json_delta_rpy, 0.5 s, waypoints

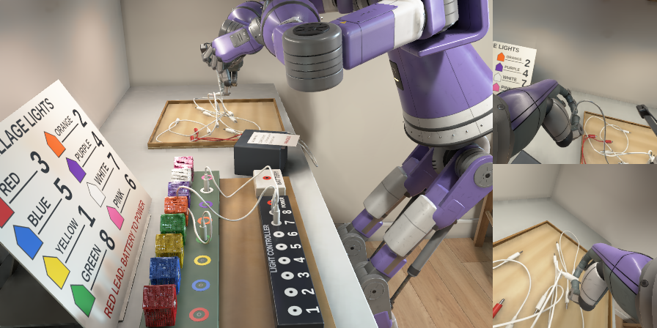R 463 -261 89, 3 0 -100, 7 -100 0, 0, tips 18 36 106, 19 55 109, 7 45 63, -10 43 56. L 476 -7 229, 27 -61 -74, -91 -41 0, 0, tips 20 -35 105, 22 -55 108, 7 -45 62, -10 -43 56. Base. Camera 463 1116 465, -4 -92 -40, -100 5 -1

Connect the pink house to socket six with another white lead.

{"right": {"position": {"x": 2.6, "y": 87.4, "z": 117.6}, "rotation": {"roll": 0.7, "pitch": -7.1, "yaw": 20.2}, "thumb": {"thumb_x": 2.8, "thumb_y": 20.1, "thumb_z": -13.1}, "index": {"index_x": 4.4, "index_y": -19.8, "index_z": -15.0}, "middle": {"middle_x": 0.0, "middle_y": 0.0, "middle_z": 0.6}, "ring": {"ring_x": 0.0, "ring_y": 0.0, "ring_z": 0.7}}, "left": {"position": {"x": 35.8, "y": 83.5, "z": 16.5}, "rotation": {"roll": -0.6, "pitch": -0.5, "yaw": 14.0}, "thumb": {"thumb_x": 1.3, "thumb_y": -9.2, "thumb_z": -4.2}, "index": {"index_x": -0.8, "index_y": 8.9, "index_z": -5.2}, "middle": {"middle_x": 0.0, "middle_y": 0.0, "middle_z": 0.1}, "ring": {"ring_x": 0.0, "ring_y": 0.1, "ring_z": 0.0}}, "base": {"forward": -0.1, "left": 0.2, "turn_left": 0.0}}
